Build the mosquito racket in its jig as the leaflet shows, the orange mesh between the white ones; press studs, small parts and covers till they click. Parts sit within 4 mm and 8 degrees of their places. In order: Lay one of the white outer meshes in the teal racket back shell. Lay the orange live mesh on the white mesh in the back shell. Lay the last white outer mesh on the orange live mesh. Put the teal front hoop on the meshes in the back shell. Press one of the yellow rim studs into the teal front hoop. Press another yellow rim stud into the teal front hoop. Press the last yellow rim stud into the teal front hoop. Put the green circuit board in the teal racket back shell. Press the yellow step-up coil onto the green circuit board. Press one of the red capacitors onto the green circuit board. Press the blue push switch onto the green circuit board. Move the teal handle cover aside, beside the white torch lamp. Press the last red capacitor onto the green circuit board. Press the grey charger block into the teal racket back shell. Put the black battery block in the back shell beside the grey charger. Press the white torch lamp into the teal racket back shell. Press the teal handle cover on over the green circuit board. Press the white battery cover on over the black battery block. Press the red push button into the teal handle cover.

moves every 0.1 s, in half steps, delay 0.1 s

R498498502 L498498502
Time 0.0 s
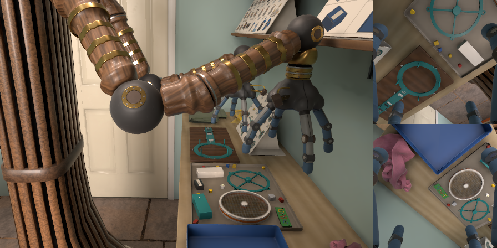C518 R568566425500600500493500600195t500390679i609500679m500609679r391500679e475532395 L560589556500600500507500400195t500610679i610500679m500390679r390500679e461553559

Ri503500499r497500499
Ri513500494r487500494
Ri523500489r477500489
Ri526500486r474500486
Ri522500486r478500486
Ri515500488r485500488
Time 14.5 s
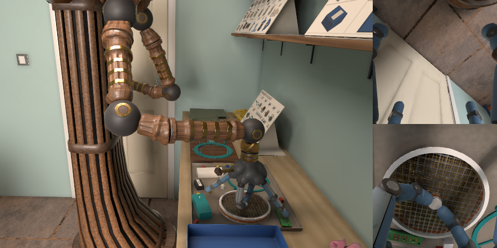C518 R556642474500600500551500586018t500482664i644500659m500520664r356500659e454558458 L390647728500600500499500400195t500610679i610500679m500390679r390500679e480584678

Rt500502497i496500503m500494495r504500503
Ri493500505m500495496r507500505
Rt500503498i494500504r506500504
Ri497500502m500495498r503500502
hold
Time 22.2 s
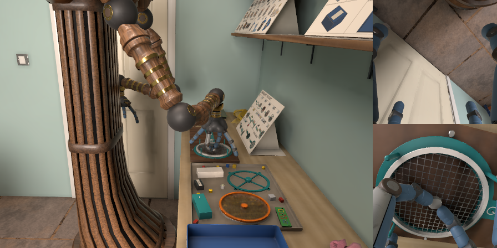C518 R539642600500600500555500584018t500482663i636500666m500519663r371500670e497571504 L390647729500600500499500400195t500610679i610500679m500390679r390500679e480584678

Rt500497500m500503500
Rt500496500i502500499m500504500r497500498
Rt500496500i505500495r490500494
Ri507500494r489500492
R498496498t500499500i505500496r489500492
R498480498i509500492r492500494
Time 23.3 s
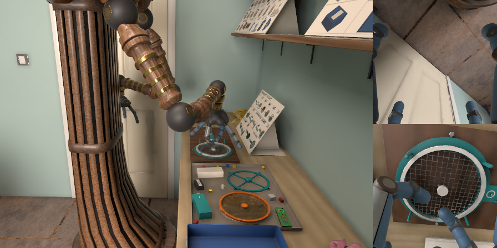C518 R540630594500600500565500576028t500476663i644500659m500524663r355500658e496570501 L390648729500600500499500400195t500610679i610500679m500390679r390500679e480584678

R511492405500536500500
R511498405498536502500
R511500405498536502500i503500497
R511500407498536500500
R511500407498536500500
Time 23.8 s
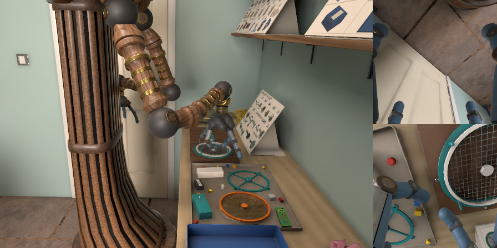C518 R543629568500600500587500549029t500476663i644500660m500524663r355500658e482571487 L390647728500600500499500400195t500610679i610500679m500390679r390500679e479584678

R511498407498536502500e456496463
R511498405500536502500
R511500405500536500500
R511500407498534500500
R510498409498534500500
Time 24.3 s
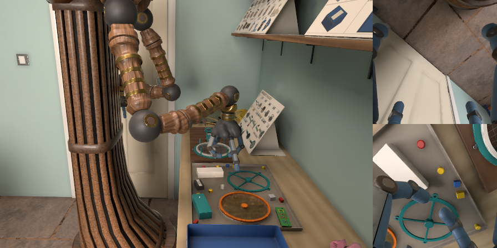C518 R547629542500600501599500517029t500476663i644500660m500524663r355500658e467571477 L390647728500600500499500400195t500610679i610500679m500390679r390500679e480584678

R510498409498536500500
R511498407498536500500
R511500407498536500500
R511498407500536500500e475496487
R510498409500536500500e481494488
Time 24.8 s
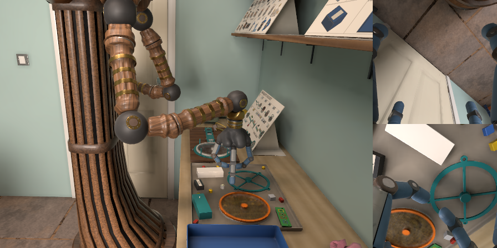C518 R550629517500600500598500483029t500476663i644500660m500524663r355500658e457571473 L390647728500600500499500400195t500610679i610500679m500390679r390500679e480584678

R511498407498536500500e485496490
R511498407498536500500e487498492
R512498409498536500500e491496493
R512500409498536500500e495494491
R510506411498534498500e497496494
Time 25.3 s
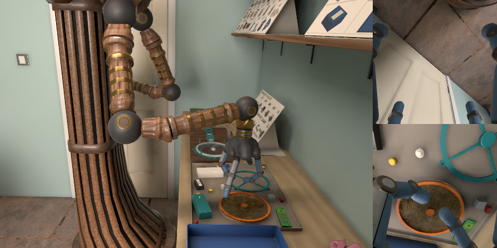C518 R554629491499600500587501450029t500476663i644500660m500524663r355500658e452570471 L390647728500600500499500400195t500610679i610500679m500390679r390500679e480584678

R509522419498534498500e496500500
R507538434498532500500
R502544464498522500500
R501538490498510498500
R498522502
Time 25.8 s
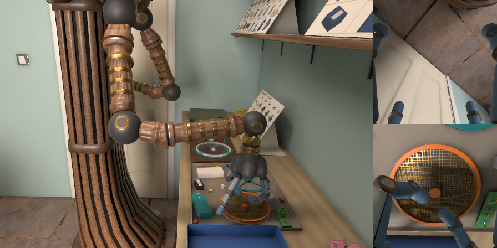C518 R556637474499600501570501429029t500476663i644500660m500524663r355500658e452570471 L390647728500600500499500400195t500610679i610500679m500390679r390500679e480584678

hold
R498498504
hold
hold
hold
R500498504
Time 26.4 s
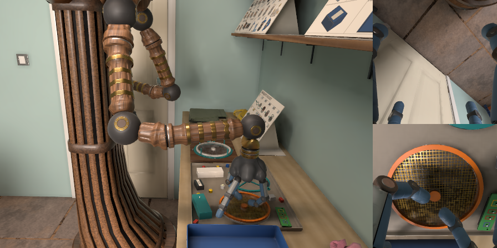C518 R556639474500600500570500428029t500476663i644500660m500524663r355500658e452571473 L390647728500600500499500400195t500610679i610500679m500390679r390500679e480584678

hold
hold
hold
R498512502
R496524502
R496524502
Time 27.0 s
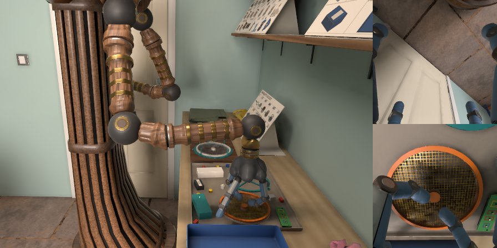C518 R556640474500600500570500428029t500476663i644500660m500524663r355500658e452572473 L390647728500600500499500400195t500610679i610500679m500390679r390500679e480584678

R498516500
R498508500
hold
hold
Rt500503500i502500498m500497500
Rt500505500m500495500
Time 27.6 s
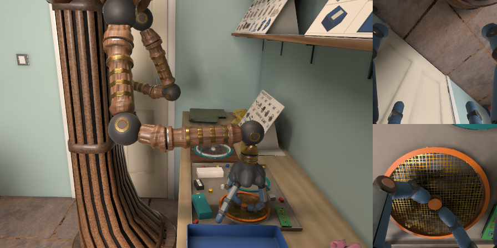C518 R556644474500600500570500428029t500476663i644500660m500524663r355500658e451573474 L390647728500600500499500400195t500610679i610500679m500390679r390500679e480584678

Rt500505500m500495500
Rt500505500i503500497m500495500
Rt500505500m500495500
Rt500501499m500498499
Rt500502497i501500499m500495496r504500503
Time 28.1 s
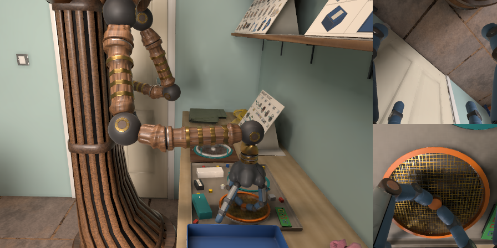C518 R556644474500600500570500428018t500482664i642500661m500519664r355500658e451573474 L390647728500600500499500400195t500610679i610500679m500390679r390500679e480584678

Ri497500502r508500506
Rt500504498i495500504m500494496r508500506
Ri495500504r508500506
Ri497500502r507500505
R498496500r507500505
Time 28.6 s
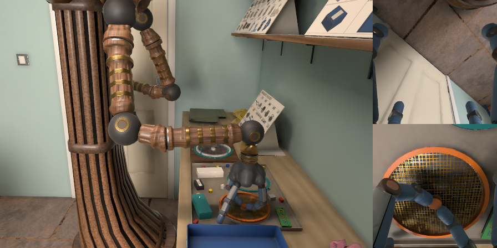C518 R556644474500600500570500429017t500482663i634500667m500518663r363500664e451573474 L390647728500600500499500400195t500610679i610500679m500390679r390500679e480584678

R500492500i499500500r507500505
R500486500r507500504e503494490
R498480502r507500504
R496474502r507500504
R498470502
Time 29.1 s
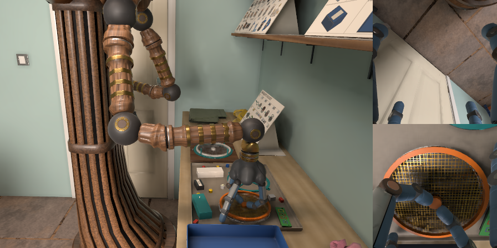C518 R556642474500600500570500429016t500482663i627500673m500518663r373500671e451572473 L390647728500600500499500400195t500610679i610500679m500390679r390500679e480584678

R500480500
hold
R498498502
hold
R498494502
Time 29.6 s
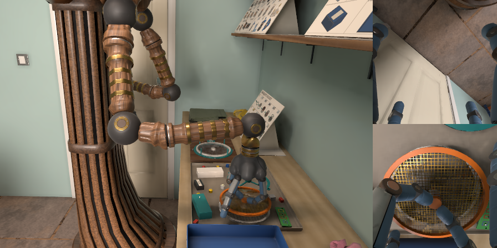C518 R556638474500600500570500428016t500482663i626500673m500518663r378500674e452571472 L390647728500600500499500400195t500610679i610500679m500390679r390500679e480584678

R498470502
R497446508500496500500
R494436532500484500500e506484481
R491440557500472500500
R487460579500466502500
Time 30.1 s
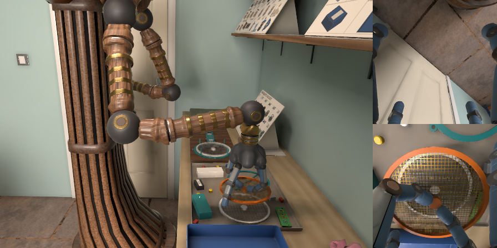C518 R555627479501600500576499434016t500482663i626500673m500518663r378500674e452570470 L390647728500600500499500400195t500610679i610500679m500390679r390500679e480584678

R485484595500466502500
R486496601500466502500e511504509
R485500599502466500500e515502506
R485500597502466500500e521488490
R485500597502466500500e535478480
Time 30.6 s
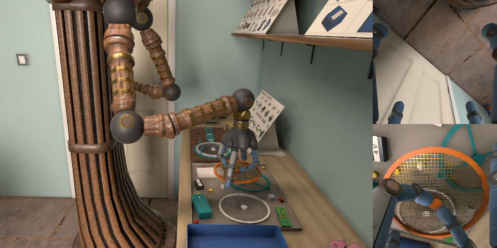C518 R552624505500600499593499462016t500482663i626500673m500518663r378500674e454570471 L390647728500600500499500400195t500610679i610500679m500390679r390500679e480584678

R485498597502466502500e537484490
R485498597502466502500e537498508
R485498597502466500500e538502516
R485498599502466500500
R485500599500466500500
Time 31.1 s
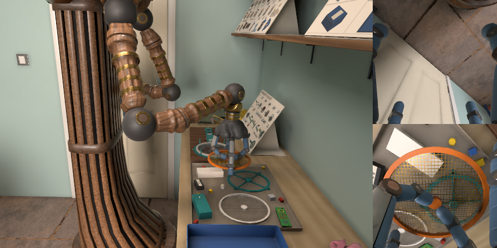C518 R548623532500600499600500494016t500482663i626500673m500518663r378500674e464567470 L390647728500600500499500400195t500610679i610500679m500390679r390500679e480584678

R485500597500466500500
R485498597502466500500
R485498597502466500500
R485500597502466500500
R485500597502466500500e556498539
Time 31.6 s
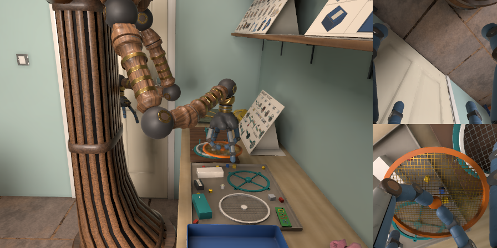C518 R544623559500600499596501527016t500482663i626500673m500518663r378500674e477568479 L390647728500600500499500400195t500610679i610500679m500390679r390500679e480584678

R485498597502466498500t500504497i506500496m501495498r501500501e558496543
R487498597502468498500e557496549
R487498595502468500500
R485500595502466500500
R486508589502468498500
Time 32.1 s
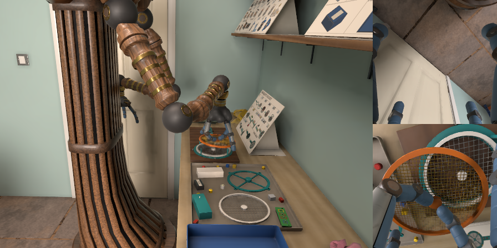C518 R541624586499600499583501556016t500483663i629500671m500519664r379500675e493568492 L390647728500600500499500400195t500610679i610500679m500390679r390500679e480584678

R487518577502472498500
R491526547502482498500m500494496
R496528518502492498500
R498518500
R498504496
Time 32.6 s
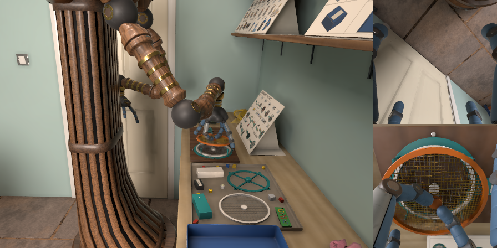C518 R539630600500600499571501570016t500483663i629500671m500519664r379500675e501568504 L390647729500600500499500400195t500610679i610500679m500390679r390500679e480584678

hold
hold
hold
hold
hold
R496500496
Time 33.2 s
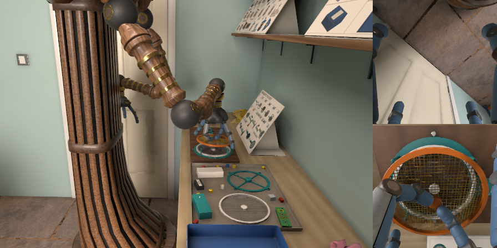C518 R539630600500600500571500570016t500483663i629500671m500519664r379500675e500568503 L390647729500600500499500400195t500610679i610500679m500390679r390500679e480584678

hold
hold
R498498498t500502498m501493495
hold
hold
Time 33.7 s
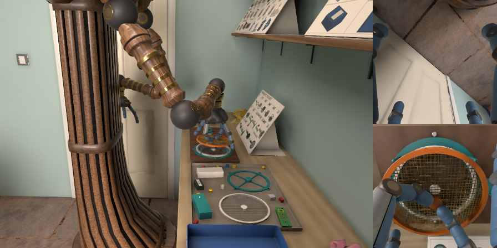C518 R539630600500600500571500570016t500483663i629500671m500518664r379500675e500568503 L390647729500600500499500400195t500610679i610500679m500390679r390500679e480584678

R496500498
R496502498
R498508498
R498512500
R498512500
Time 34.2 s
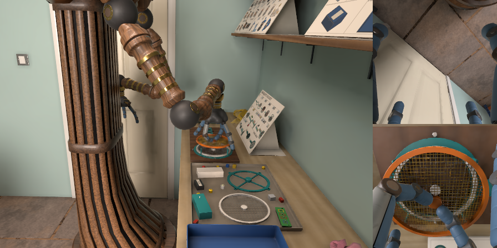C518 R539631599500600500571500570016t500482663i629500671m500518663r379500675e500568503 L390647729500600500499500400195t500610679i610500679m500390679r390500679e480584678

R498514498
R498522498e500500500
R498528498500500500500
R498528498
R496522498
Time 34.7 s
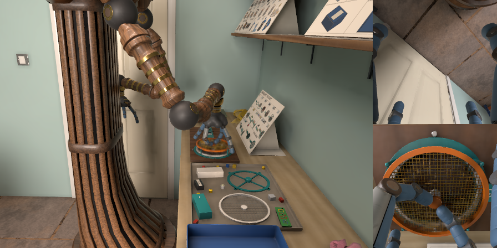C518 R539637599500600500571500570016t500482663i629500671m500518663r379500675e499569503 L390647729500600500499500400195t500610679i610500679m500390679r390500679e480584678

R498514498
R498506498
hold
hold
hold
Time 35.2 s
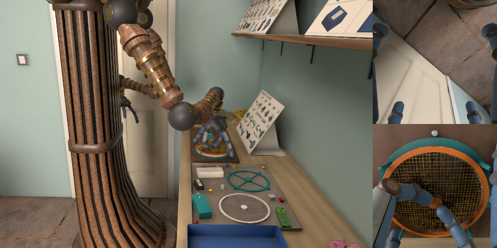C518 R538640599500600500571500570016t500482663i629500671m500518663r379500675e498570503 L390647729500600500499500400195t500610679i610500679m500390679r390500679e480584678

Rt500502499i502500499m500497498
Rt500500501i501500500m500499500
Rt500499500m500501500
Rt500498500m500502500
Rt500497500m500503500
Rt500496500i507500495m500505500r490500494
Ri511500491r484500490
Ri509500493r484500489
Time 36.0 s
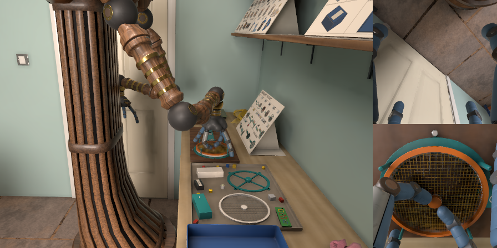C518 R538640599500600500571500570022t500479664i630500671m500520663r378500674e498570503 L390647729500600500499500400195t500610679i610500679m500390679r390500679e480584678

Ri505500496r485500490
Ri505500496r489500492
R498490498i512500490
R498474498r497500497
R502458486500506500500i509500493r499500499
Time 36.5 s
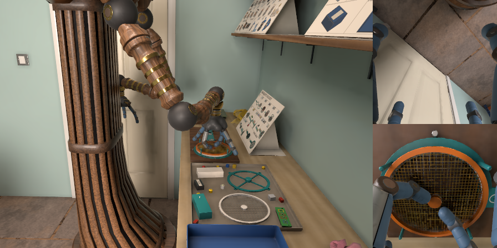C518 R538640599500600500571500570026t500477663i637500665m500523663r355500659e498570503 L390647729500600500499500400195t500610679i610500679m500390679r390500679e480584678

R504444466500516500500r499500499
R505452436500524500500t500499500m500501500
R508472412500530500500e462498443
R512490399500534502500e453498438
R512498395500536502500e446500442
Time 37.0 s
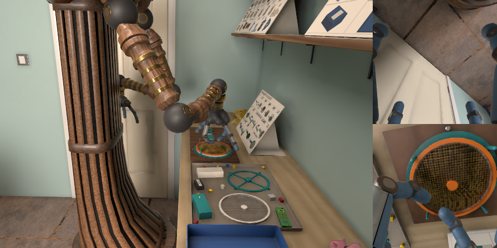C518 R540629587501600500582499557028t500476663i645500658m500524663r354500658e493569494 L390647729500600500499500400195t500610679i610500679m500390679r390500679e480584678

R512500397498536500500
R512500397498534500500
R512498397498534502500
R512500397498536502500
R514500397498536500500
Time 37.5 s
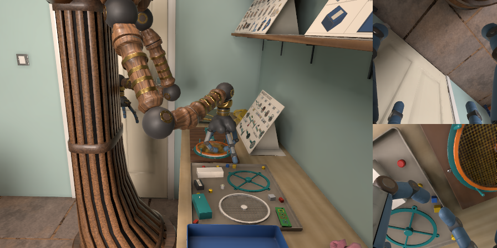C518 R544628558500600500596500526028t500476663i646500658m500524663r354500658e477569479 L390647728500600500499500400195t500610679i610500679m500390679r390500679e479584678

R512500397498534500500e454492465
R512498397500534500500e457490469
R512498397500534500500e459492475
R512498397498534500500e462494480
R514498399498536500500e468496484
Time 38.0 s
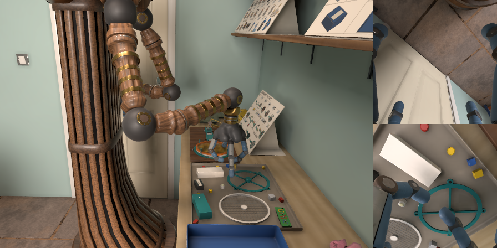C518 R548628530500600501600500493028t500476663i646500658m500524663r354500658e462567470 L390647728500600500499500400195t500610679i610500679m500390679r390500679e480584678

R514498399498536500500e471496487
R512500399498534500500e475496487
R512498399500534500500e479494488
R512498399500534500500e483494490
R512500399498534500500e489494491
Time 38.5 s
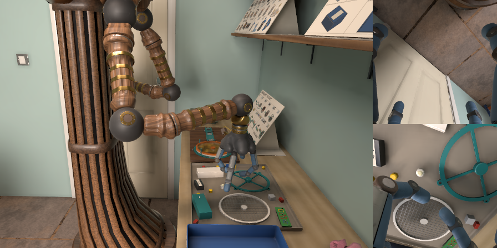C518 R552628502500600501592501460028t500476663i646500658m500524663r354500658e454566466 L390647728500600500499500400195t500610679i610500679m500390679r390500679e480584678

R514504399498536500500e493494491
R512518411498534500500e496498498
R508542430498532498500e495508507
R503552458498524498500
R500546484498512500500
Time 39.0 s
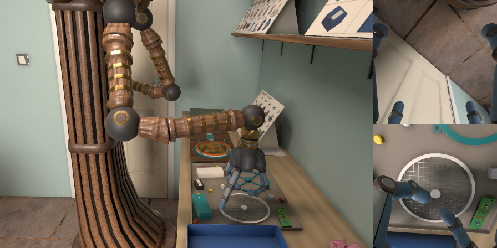C518 R555634476499600501574501433028t500476663i646500658m500524663r354500658e452566466 L390647728500600500499500400195t500610679i610500679m500390679r390500679e480584678

R498530500496504500500
R498512504
hold
R500498502500500498500
hold
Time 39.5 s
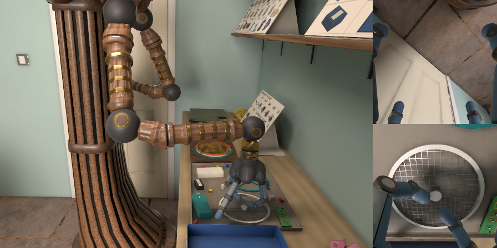C518 R555641474499600500570500428028t500476663i646500658m500524663r354500658e452568468 L390647728500600500499500400195t500610679i610500679m500390679r390500679e480584678

hold
hold
hold
R498496504
hold
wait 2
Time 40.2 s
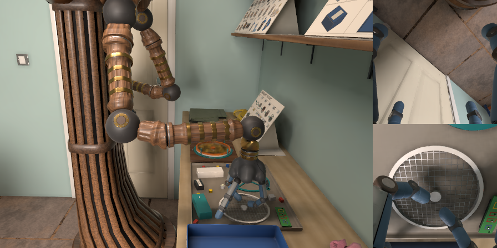C518 R556641474500600500570500428028t500476663i646500658m500524663r354500658e451568468 L390647728500600500499500400195t500610679i610500679m500390679r390500679e480584678

R500512502
R500526502
R498526502
R498516500
R498508500
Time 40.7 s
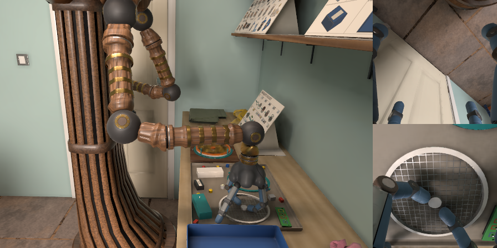C518 R556645474500600500570500428028t500476663i646500658m500524663r354500658e452569469 L390647728500600500499500400195t500610679i610500679m500390679r390500679e480584678

hold
hold
R498498502t500503500m500497500
Rt500505500m500495500
Rt500505500m500495500
Rt500505500m500494500
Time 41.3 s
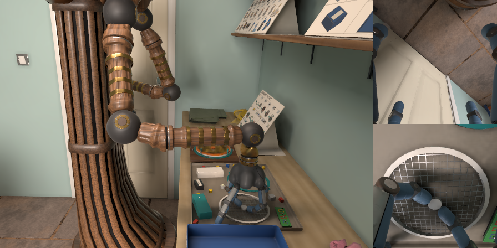C518 R556646474500600500570500428022t500480663i646500658m500521663r354500658e452570470 L390647728500600500499500400195t500610679i610500679m500390679r390500679e480584678

Rt500505500m500494500
Rt500501498m500498498
Rt500503496i495500504m500495495r505500504
Ri492500506r507500506
Rt500504498i492500506m500494496r508500506
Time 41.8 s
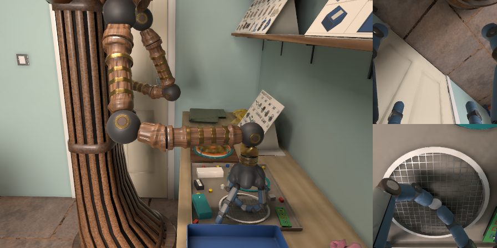C518 R556646474500600500570500428017t500482662i643500659m500518663r356500659e452569470 L390647728500600500499500400195t500610679i610500679m500390679r390500679e480584678

R498494502i492500506m500495498r508500506
R498490500i493500505r508500506
R500486500i493500505m500495497r508500505
R500480502i492500505m500494496r508500505e503490490
R498474502i493500505r508500505
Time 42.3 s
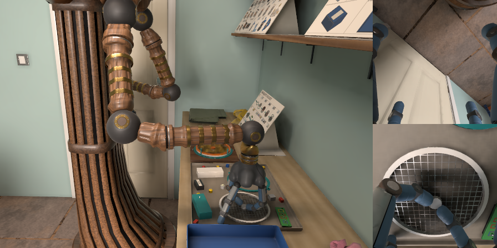C518 R556644475500600500570500428016t500482663i632500668m500518663r369500669e452569470 L390647728500600500499500400195t500610679i610500679m500390679r390500679e480584678

R498470500i493500504r507500504
R498480500i494500504r507500504
Rt500503498i494500503
hold
hold
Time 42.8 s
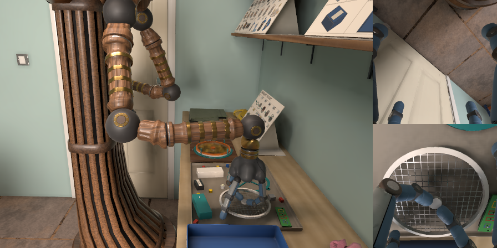C518 R556640474500600500570500428016t500482663i622500674m500518663r378500674e452568468 L390647728500600500499500400195t500610679i610500679m500390679r390500679e480584678

R498470502500498500500
R497440506500496500500
R496424522500484500500e507480477
R493426543500472500500e511476475
R488446569500466502500e512486487
